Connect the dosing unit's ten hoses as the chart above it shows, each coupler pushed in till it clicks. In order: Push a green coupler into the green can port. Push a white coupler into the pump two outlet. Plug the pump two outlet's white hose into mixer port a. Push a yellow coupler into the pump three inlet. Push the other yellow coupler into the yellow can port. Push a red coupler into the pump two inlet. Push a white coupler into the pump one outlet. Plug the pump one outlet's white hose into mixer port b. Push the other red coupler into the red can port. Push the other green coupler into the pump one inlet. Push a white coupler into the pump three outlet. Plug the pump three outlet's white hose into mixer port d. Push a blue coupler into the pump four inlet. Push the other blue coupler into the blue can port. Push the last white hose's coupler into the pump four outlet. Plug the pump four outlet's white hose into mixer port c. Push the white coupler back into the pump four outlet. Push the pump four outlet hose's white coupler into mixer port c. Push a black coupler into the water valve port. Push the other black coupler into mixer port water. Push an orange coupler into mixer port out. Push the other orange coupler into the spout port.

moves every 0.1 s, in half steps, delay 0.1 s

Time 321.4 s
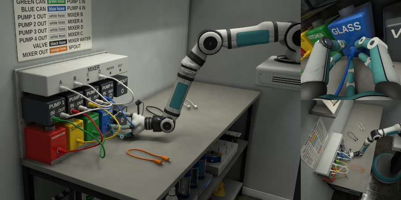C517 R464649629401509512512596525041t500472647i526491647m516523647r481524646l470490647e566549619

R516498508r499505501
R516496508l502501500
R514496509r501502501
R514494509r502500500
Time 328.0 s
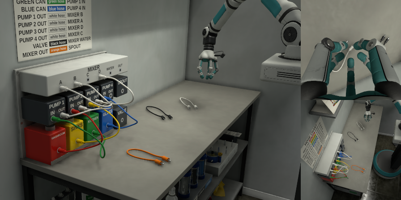C517 R586614739494594467401498513033t500475647i523493646m514520647r485520646l477493646e629485694

hold
hold
hold
hold
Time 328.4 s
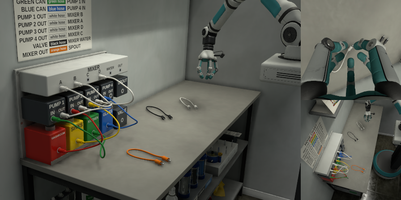C517 R585613738494594467401498513033t500475647i523493646m514520647r485520646l477493646e629486694

hold
R496516501
R490536503
R485556507498500499500
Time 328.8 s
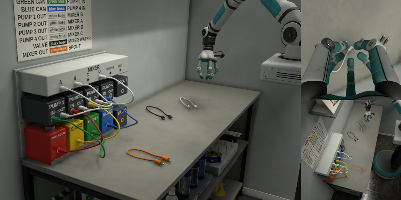C517 R585615738494594467401498513033t500475647i523493646m514520647r485520646l477493646e628487695

R480570508
R478582509
R475588510
R478582509
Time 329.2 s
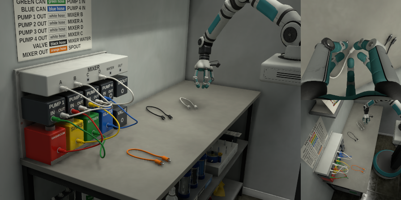C517 R581630740494594466401499513033t500475647i523493646m514520647r485520646l477493646e623499700

R482570508
R487552506
R490534503
R496516501504500501500
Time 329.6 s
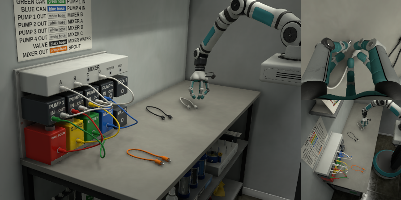C517 R576646742494594466401499513033t500475647i523493646m514520647r485520646l477493646e619513705

hold
hold
hold
hold
